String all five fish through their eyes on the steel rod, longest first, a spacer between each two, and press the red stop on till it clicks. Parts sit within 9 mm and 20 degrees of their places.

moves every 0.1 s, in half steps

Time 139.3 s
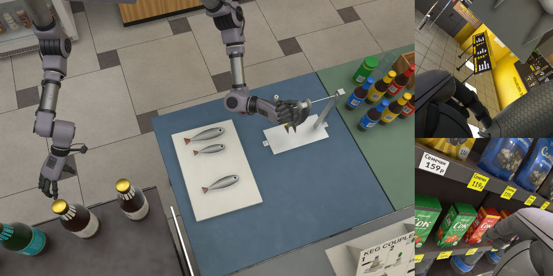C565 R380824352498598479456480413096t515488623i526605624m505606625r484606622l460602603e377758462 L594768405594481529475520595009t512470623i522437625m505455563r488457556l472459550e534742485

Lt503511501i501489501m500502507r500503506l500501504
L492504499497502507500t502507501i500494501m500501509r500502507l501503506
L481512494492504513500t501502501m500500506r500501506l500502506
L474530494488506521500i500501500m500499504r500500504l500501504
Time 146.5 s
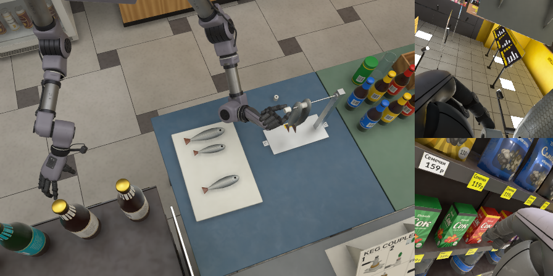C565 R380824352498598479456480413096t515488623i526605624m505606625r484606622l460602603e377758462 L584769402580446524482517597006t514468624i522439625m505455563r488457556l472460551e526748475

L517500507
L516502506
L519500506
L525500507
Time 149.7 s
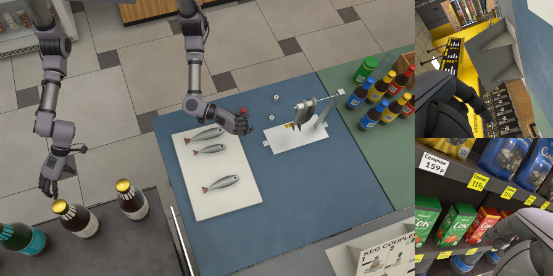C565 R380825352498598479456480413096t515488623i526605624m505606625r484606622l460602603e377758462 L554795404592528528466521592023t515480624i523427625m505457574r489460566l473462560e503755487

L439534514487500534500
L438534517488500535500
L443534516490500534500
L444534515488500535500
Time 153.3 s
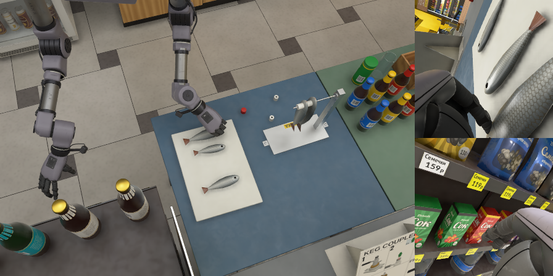C565 R380825352498598479456480413096t515488623i526605624m505606625r484606622l460602603e377758462 L530829412553584514454514588008t514474624i521444625m505457572r489460564l473462558e491754499

Lm500500497r500500497
Lt503486497i499514495m500500497r500500497l500500498
Lt503490498i499509497m500500497l500500498
L500498500t504489498i499510496m500500497r500500497l500500498
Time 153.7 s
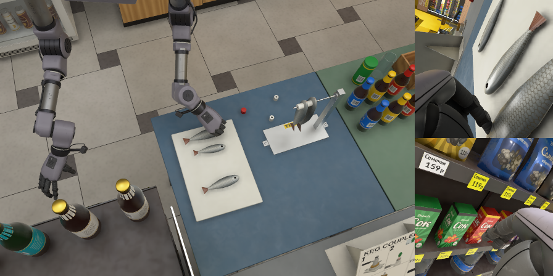C565 R380824352498598479456480413096t515488623i526605624m505606625r484606622l460602603e377758462 L530829412553584514454514588008t513473624i521444625m505457568r489460561l473462555e491754499

L502494499502500499500i499511496m500500497r500499497l500500498
L504476499504502492500m500500497l500499498
L508456497506504484500t502488497m500500497r500499498l500499498
L519438496509506474500r500499498l500499498
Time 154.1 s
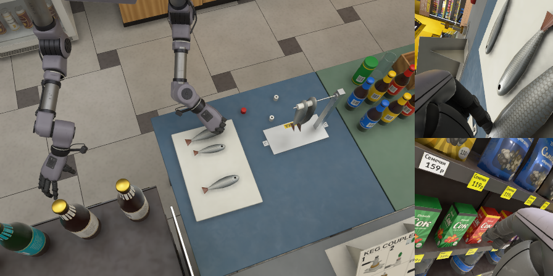C565 R380824352498598479456480413096t515488623i526605624m505606625r484606622l460602603e377758462 L532822412560579516457515589008t514473624i521444626m505457565r488459558l473462553e491753500

L533424494511508467500
L540426491513506466500t502487497i499513495m500499499r500499499l500499499
L543436488512504465500t503485496i499516493m500499499r500499499
L545444487510504463500t503482495i498518492m500499499l500499499
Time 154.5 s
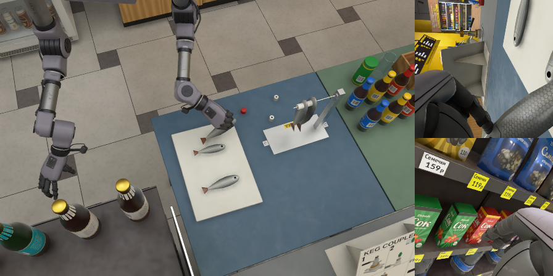C565 R380824352498598479456480413096t515488623i526605624m505606625r484606622l460602603e377758462 L541806410579559519465517592008t513473624i521444626m505456563r488458556l472461551e495753500

L545450487510502463500t503485496i499515493m500499499l500499499
L545456487512500465500t503489497i499511495
L546460485512500465500
L543462484510500463500i499511496
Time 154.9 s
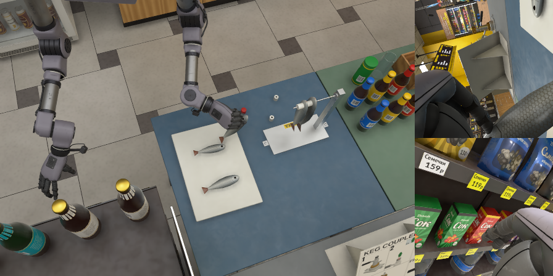C565 R380824352498598479456480413096t515488623i526605624m505606625r484606622l460602603e377758462 L552795407591534522471517594008t514473624i521444625m505455563r488457556l472460551e501753495

L544464486510498463500
L544466486510498463500
L543468484509498464500
L541468485509498464500
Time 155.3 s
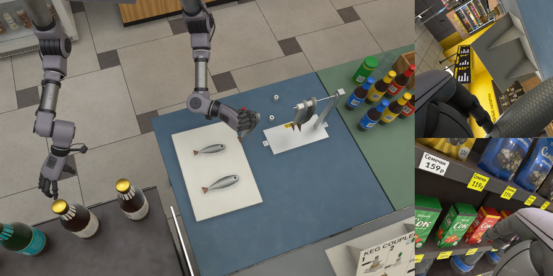C565 R380824352498598479456480413096t515488623i526605624m505606625r484606622l460602603e377758462 L561786404597506525474518595008t514473624i521444626m505455563r488457556l472460551e508754489

L542468487509498464500
L545466487509496464500
L545466487509496464500
L543466488509498464500
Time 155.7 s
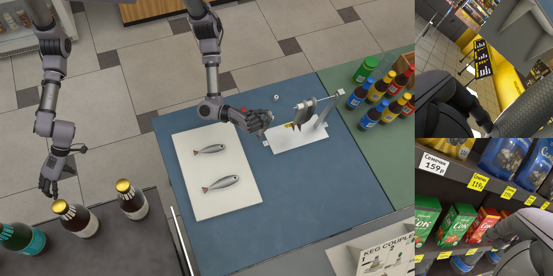C565 R380824352498598479456480413096t515488623i526605624m505606625r484606622l460602603e377758462 L571778401594477527477518596008t514473624i521444626m505455563r488457556l472460551e515753482

L545464490509498464500
L546464492512498465500
L545468495510498466500
L537478500507500473500
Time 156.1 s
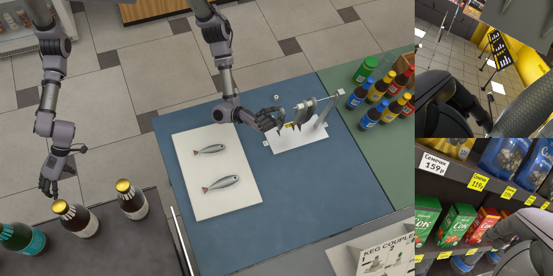C565 R380824352498598479456480413096t515488623i526605624m505606625r484606622l460602603e377758462 L580770400584452525480517597008t514473624i521443626m505455563r488457556l472460551e523750476

L526488501506500481500
L514496502505500489500
hold
hold
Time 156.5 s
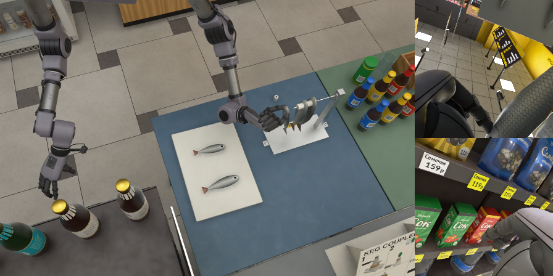C565 R380824352498598479456480413096t515488623i526605624m505606625r484606622l460602603e377758462 L583768400580445524482516597008t514473624i521443626m505455563r488457556l472460551e526749474

hold
hold
Lt501489498
hold
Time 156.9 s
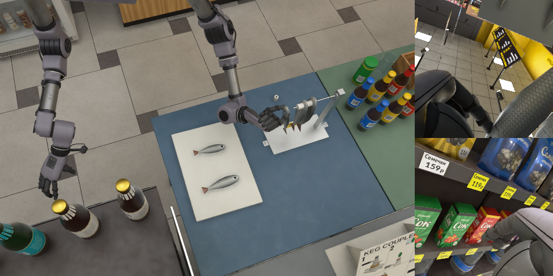C565 R380824352498598479456480413096t515488623i526605624m505606625r484606622l460602603e377758462 L583768400580446524482516597008t514473624i521444626m505455563r488457556l472460551e526749474

hold
L501498502496502505500
L505496504495504511500
L508496504494506516500
